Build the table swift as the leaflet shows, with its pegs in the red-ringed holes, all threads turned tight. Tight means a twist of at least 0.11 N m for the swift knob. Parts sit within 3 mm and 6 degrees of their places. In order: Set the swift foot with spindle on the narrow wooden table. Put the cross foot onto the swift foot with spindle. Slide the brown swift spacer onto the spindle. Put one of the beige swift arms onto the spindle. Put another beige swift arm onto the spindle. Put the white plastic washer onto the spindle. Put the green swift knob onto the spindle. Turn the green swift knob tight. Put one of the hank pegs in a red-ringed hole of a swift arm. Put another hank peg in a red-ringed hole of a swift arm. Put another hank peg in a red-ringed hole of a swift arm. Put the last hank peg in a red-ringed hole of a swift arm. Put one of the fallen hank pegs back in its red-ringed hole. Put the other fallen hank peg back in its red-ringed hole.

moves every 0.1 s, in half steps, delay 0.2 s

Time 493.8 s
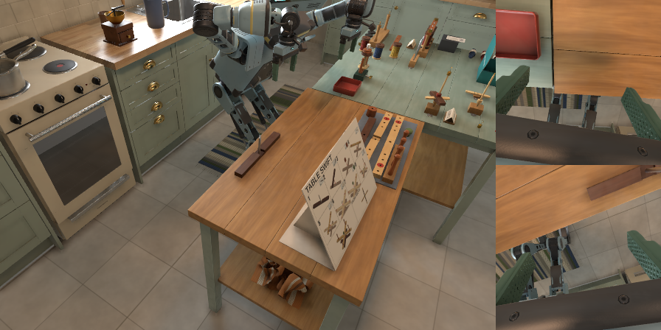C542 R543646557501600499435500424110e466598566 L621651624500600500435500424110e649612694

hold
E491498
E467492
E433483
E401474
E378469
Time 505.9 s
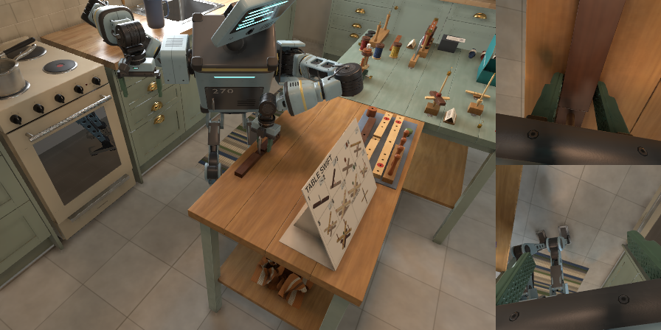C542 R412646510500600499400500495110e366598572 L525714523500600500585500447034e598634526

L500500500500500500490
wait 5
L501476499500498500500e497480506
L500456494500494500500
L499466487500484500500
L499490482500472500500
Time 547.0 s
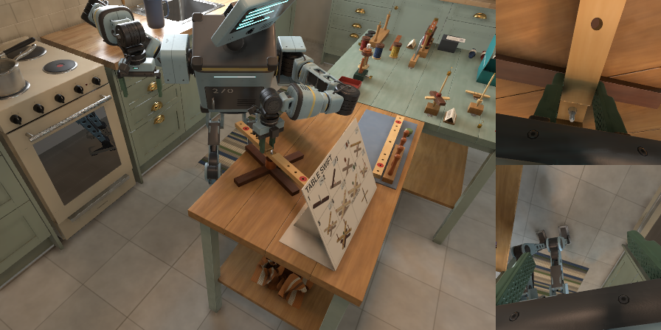C542 R412646510500600499400500495110e366598572 L526696498500600500584500554033e598653523

L500510500
hold
hold
L500502500500500500516
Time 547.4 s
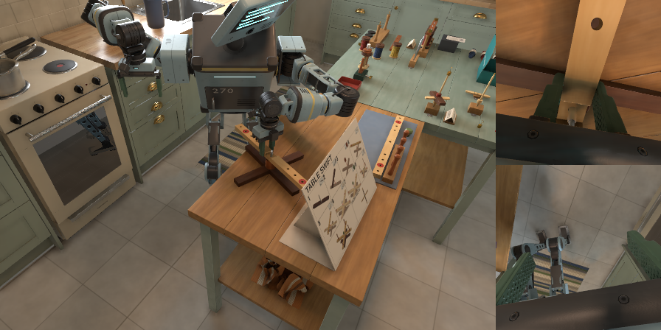C542 R412646510500600499400500495110e366598572 L526699498500600500584500555033e598655524

hold
hold
hold
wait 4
L501486501500500500503
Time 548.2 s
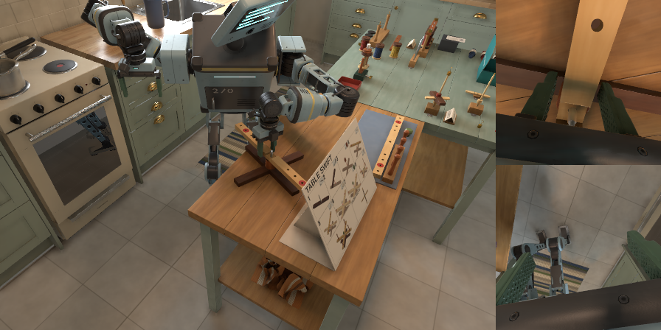C542 R412646510500600499400500495110e366598572 L526699498500600500584500555049e598655524

L503458503500502500500
L519446521500506500500
L547454549500514500500e548474532
L575470559501522501500e575480556
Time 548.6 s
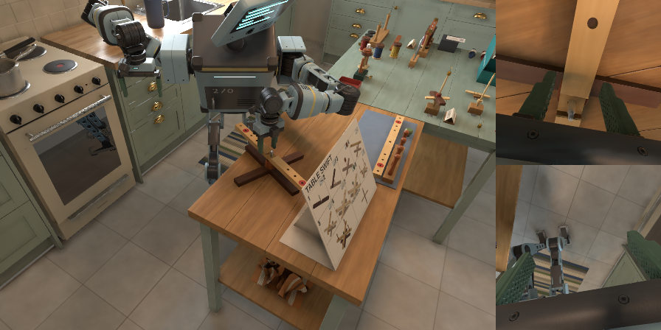C542 R412646510500600499400500495110e366598572 L527692500500600500585500553052e600651524

L593484548501524501500
L602496537501524499500
L606500533501524499500
L608500532501522499500
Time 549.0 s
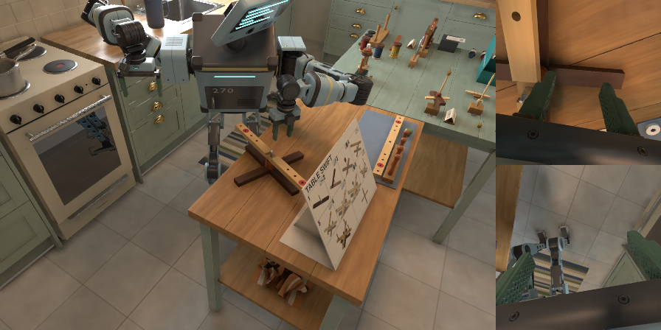C542 R412646510500600499400500495110e366598572 L543688510500600500592501540052e612649535

L606500530501522499500
L606500530500522500500
L606500530500524500500
L606500530500524497500
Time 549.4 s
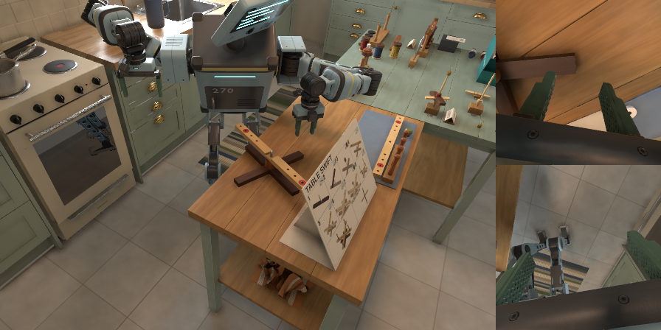C542 R412646510500600499400500495110e365598572 L570688517499600500598501521052e631650562

L606498530500524497500
L606500530501522499500
L606500530500522500500
L605502529500524500500
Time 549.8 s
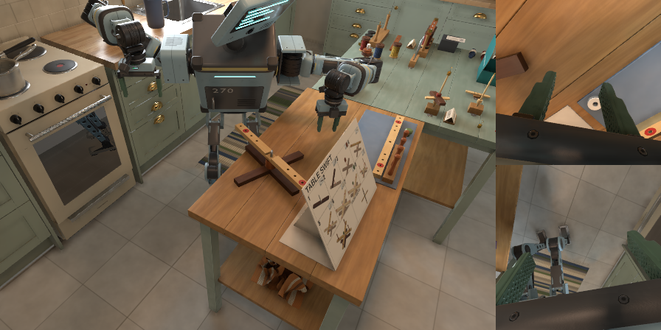C542 R412646510500600499400500495110e365598572 L593688524500600500600500504052e637649586

L606506528501524499500e501494578
L606510528500524497500e495498566
L606512525500524497500e494500559
L608514523501524499500
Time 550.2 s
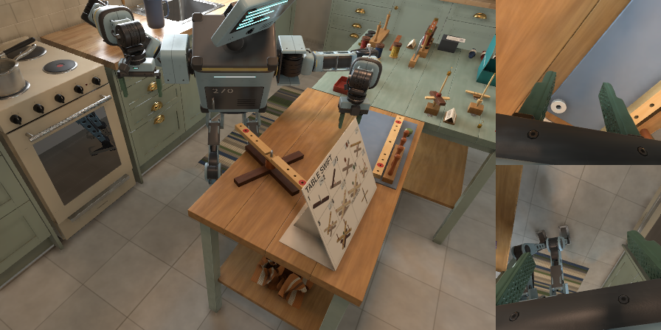C542 R412646510500600499400500495110e366598572 L613689530500600500599500489052e638647600

L607520522500524500500
L605524520500524500500
L604526519501524499500
L604530516500524497500
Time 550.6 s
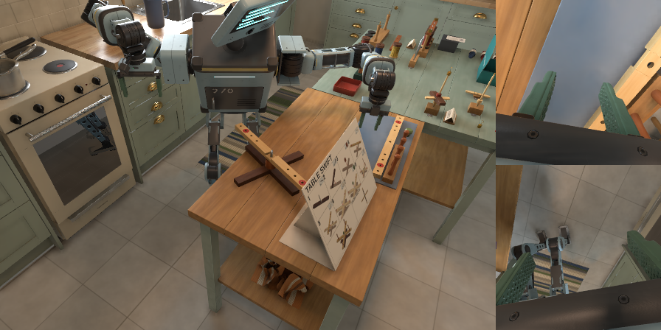C542 R412646510500600499400500495110e366598572 L640693535499600500595501469052e636646612

L604532513499524499500e502506496
L591530511500520500500e503510486
L570524509501516499500
L544516503500512497500
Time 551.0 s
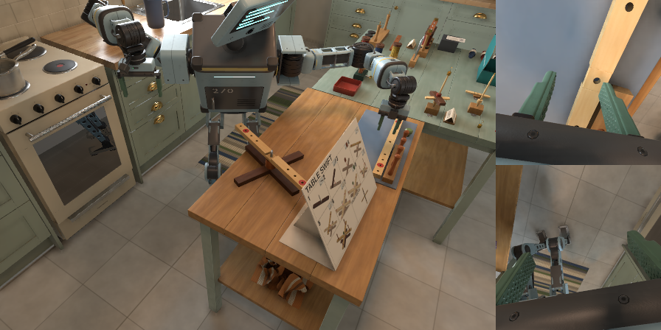C542 R412646510500600499400500495110e366598572 L659699538499600500589501455052e636646612

L517506501
hold
L500500500
hold
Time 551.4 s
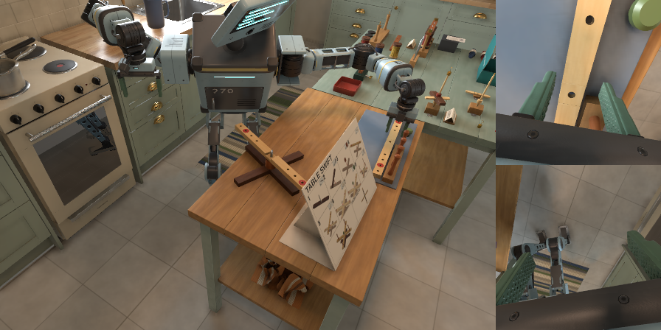C542 R412646510500600499400500495110e366598572 L667702539500600500586500449052e637647610

L499510499
L496526501
L496538501
L499540501
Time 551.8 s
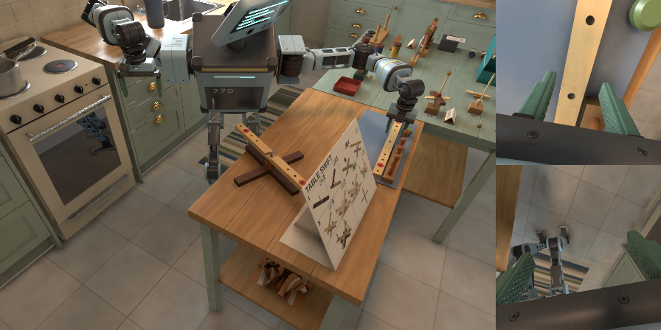C542 R412646510500600499400500495110e366598572 L667705539500600500586500449052e636647610

L500532500
L500514500
hold
hold
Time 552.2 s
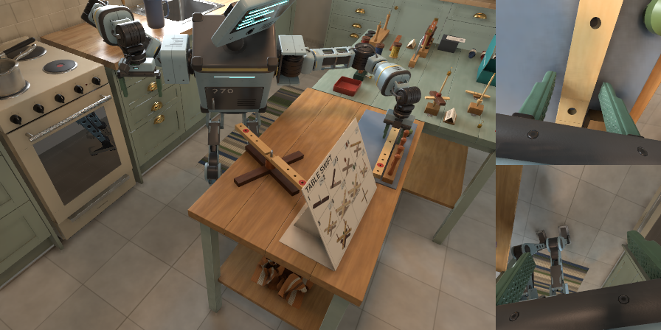C542 R412646510500600499400500495110e366598572 L667711539500600500586500449052e637647610

L500500500500500500460
L500500500500500500460
L500500500500500500460
L500500500500500500490
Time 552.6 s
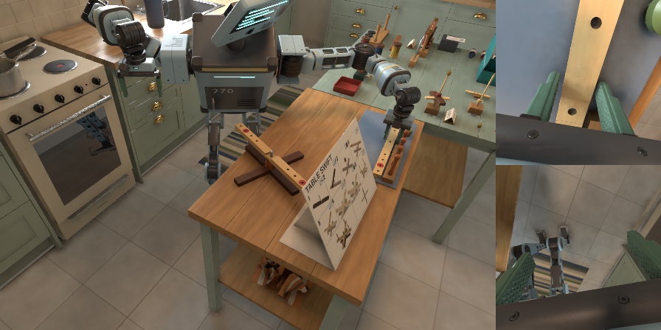C542 R412646510500600499400500495110e366598572 L667711539500600500586500449034e637647610

L500500500500500500490
L500500500500500500490
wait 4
L494474503
L484448506500502500500
L455442519500504500500e493498534
L423450532499506501500
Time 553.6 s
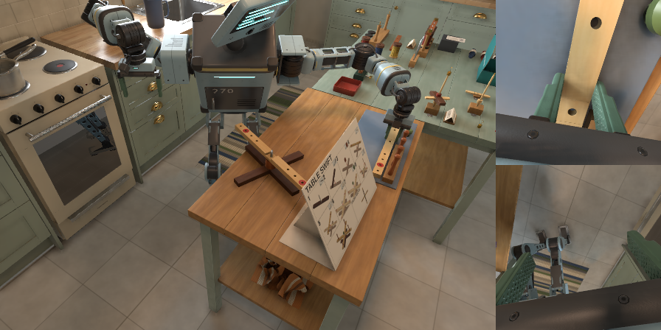C542 R412646510500600499400500495110e366598572 L666708540501600500586500449033e636646612

L409454540499508501500
L406456542500508503500
L406456540501508501500e482500549
L405456538501510501500
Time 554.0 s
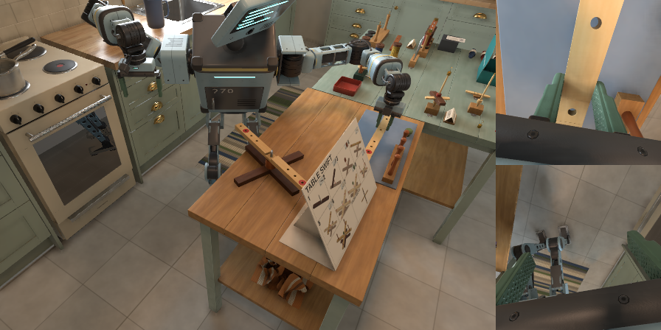C542 R412646510500600499400500495110e366598572 L652698546501600500584499445033e634645621

L402458532500510503500
L400460524500510503500
L396464508500510503500e502502496
L394468494500510503500e514508471
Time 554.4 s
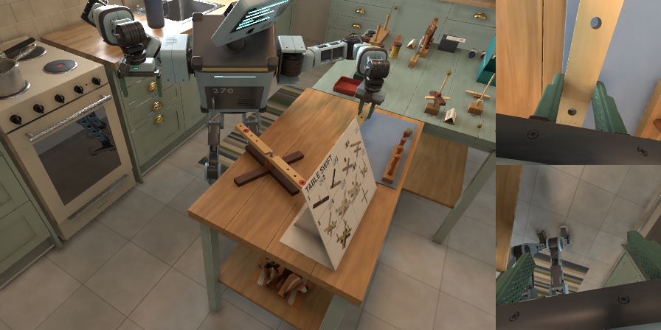C542 R412646510500600499400500495110e366598572 L629688555501600500579499439033e629644631

L395474477499510501500e524506440
L399480460500510500500e534502412
L405488446501510501500e534502383
L410494434500510503500e528508364
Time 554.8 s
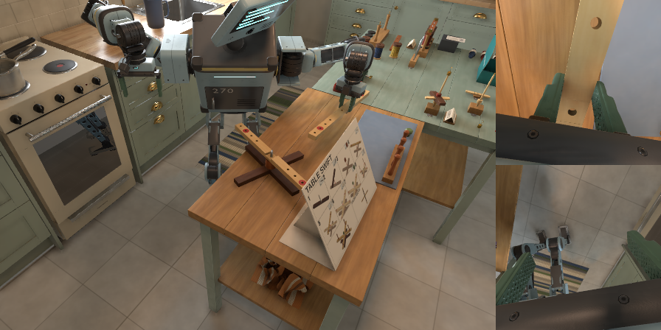C542 R412646510500600499400500495110e366598572 L607681552501600499575499433033e634645619

L417500424500510503500
L422502420500510503500
L426504419499510501500
L427504417499510501500
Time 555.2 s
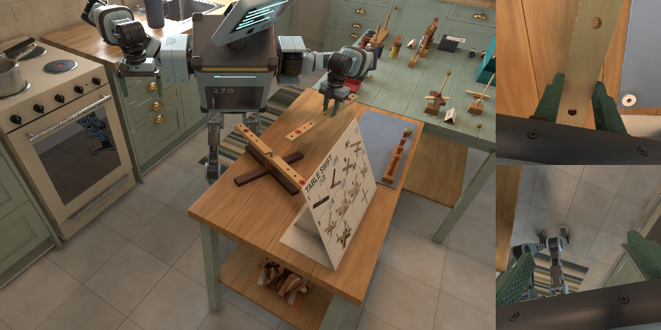C542 R412646510500600499400500495110e366598572 L588680538501600501570500428033e638647588

L427506417499508501500
L427506417499508501500
L427504417499510501500e447504391
L427504417499510501500e448488407
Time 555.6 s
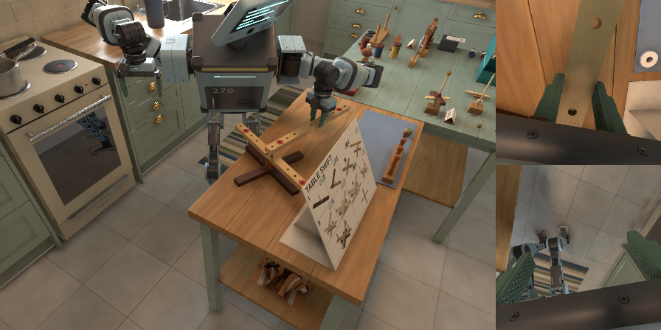C542 R412646510500600499400500495110e366598572 L572682520500600501565500424033e630651559

L429504419499508501500e443472417
L430502417497508500500e437470422
L430502417497508500500e433480426
L432504419499508501500
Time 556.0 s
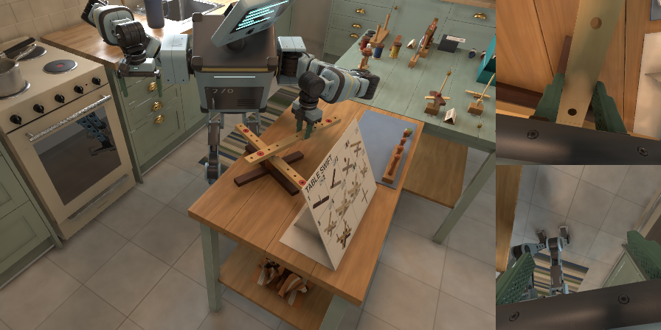C542 R412646510500600499400500495110e366597572 L556683502500600501560501420033e617647540

L445504434499508501500
L460500453499506501500
L480500475
L495498491
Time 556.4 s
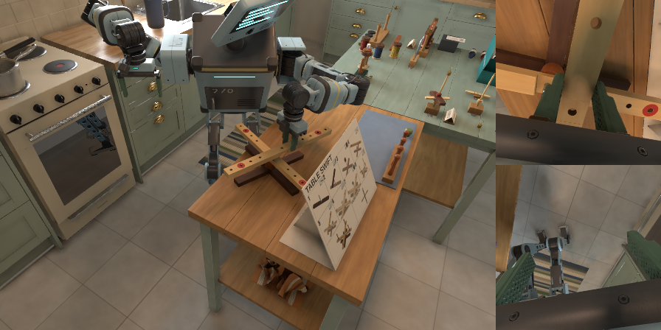C542 R412646510500600499400500495110e366598572 L544684487501600501555500417033e606646529

hold
hold
hold
L492500524
L484502547
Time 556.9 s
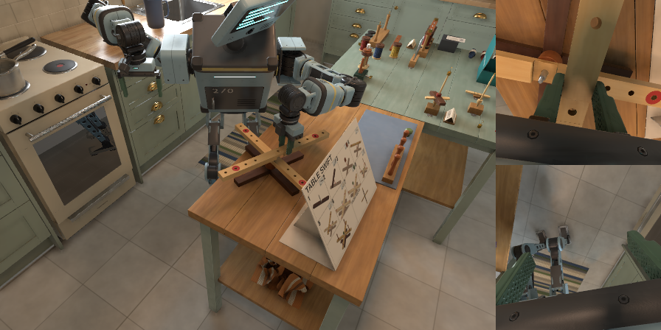C542 R412646510500600499400500495110e366598572 L541684484500600500554500416033e603646527

L482504554
L485506549
L490514531
L495522513
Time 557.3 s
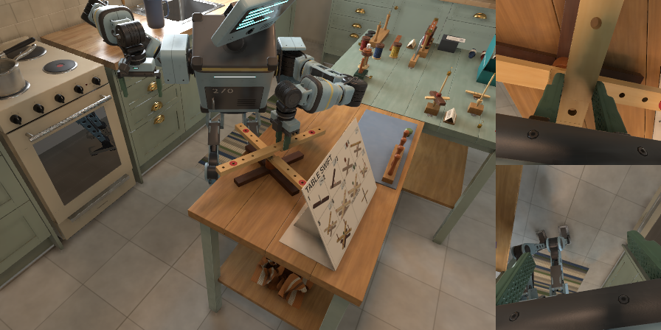C542 R412646510500600499400500495110e366598572 L538684493500600500554500416033e605647528

L499524501
L500524500
L500524500
L500524500
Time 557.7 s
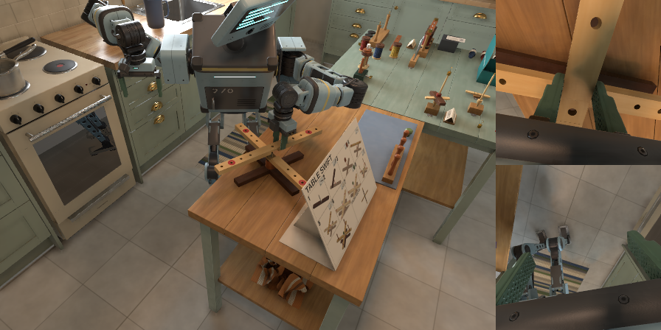C542 R412646510500600499400500495110e366598572 L537689496500600500554500416033e606650529

L500522500
L500524500
L501524501500500500500
L501518501
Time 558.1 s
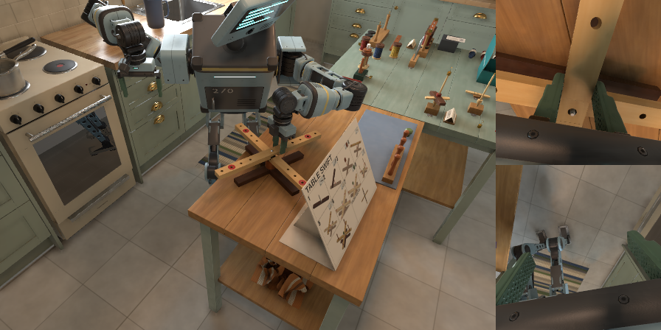C542 R412646510500600499400500495110e366598572 L537694496500600500555500416033e606652529

L500510500
hold
hold
hold
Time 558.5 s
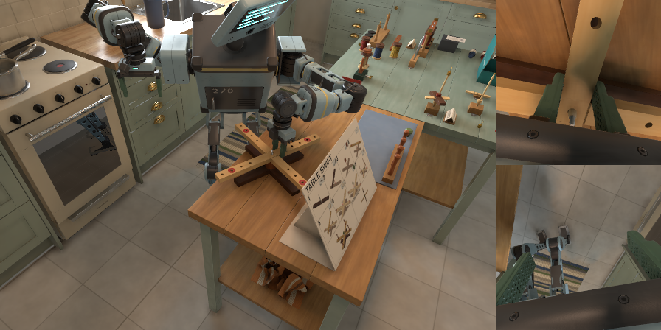C542 R412646510500600499400500495110e366598572 L537698496500600500555500416033e606654529

L500500500
hold
hold
hold
L500498500
hold
hold
hold
L500500500500500500516
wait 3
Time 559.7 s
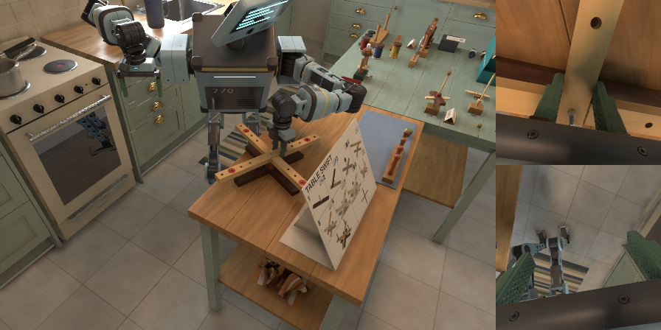C542 R412646510500600499400500495110e366598572 L537698496500600500555500416046e606654529

L500494500500500500503
L501472501
L507456502500504500500
L524464503499518499500
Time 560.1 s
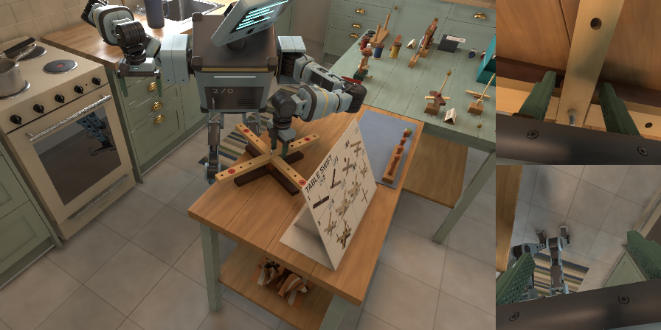C542 R412646510500600499400500495110e366598572 L537696496500600500555500416052e606653529

L541482503500532497500
L549492504502536496500
L549494504502536496500
L548494505500536497500
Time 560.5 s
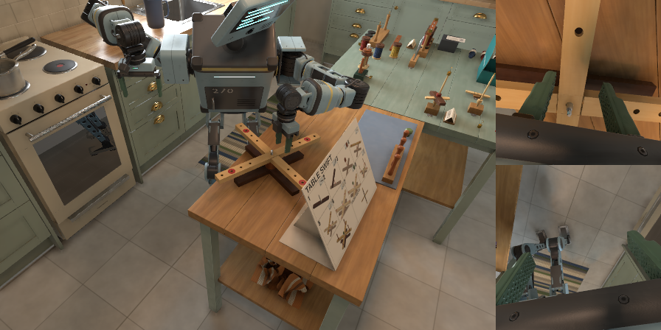C542 R412646510500600499400500495110e366598572 L543690497502600500540499408052e610650533

L548494505500536497500
L549496504502536496500
L548496502502538496500
L547496504500538497500
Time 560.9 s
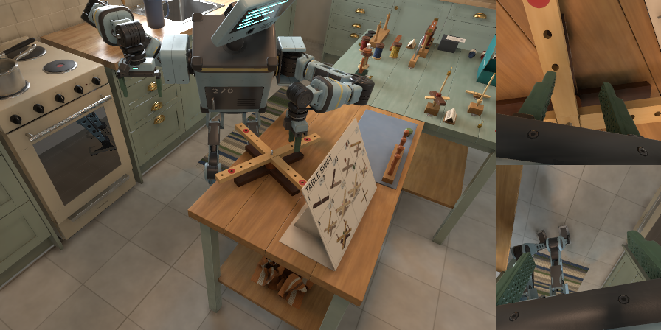C542 R412646510500600499400500495110e366598572 L554689498504600499514499401052e617650539

L547498504500536497500
L547500504499536496500
L547502504499536496500
L547504504500536497500
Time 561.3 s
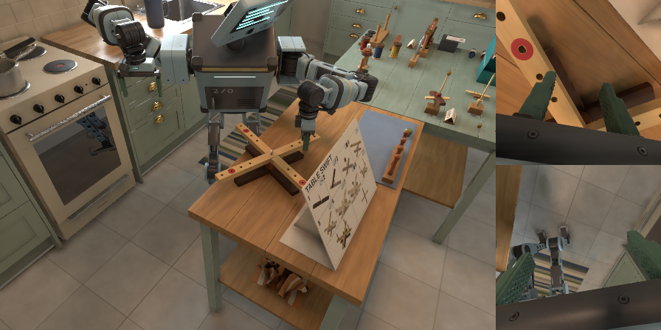C542 R412646510500600499400500495110e366598572 L564688498505600498486499401052e622650546

L545508502500536497500
L544510503499536496500e522494536
L544512503499536496500e520496536
L544514503499538496500
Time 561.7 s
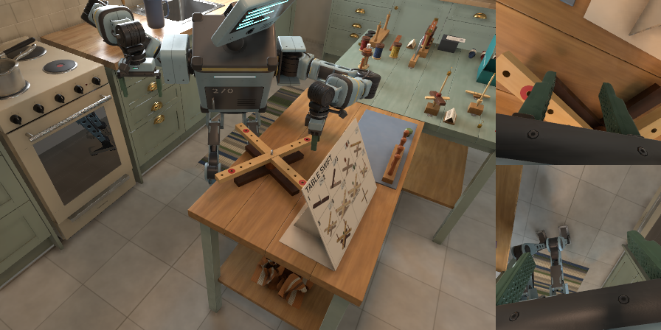C542 R412646510500600499400500495110e366598572 L574689499507600496459499409052e627650553

L542518502497538497500
L542522502497536497500
L541522503499536499500
L541522503500536497500
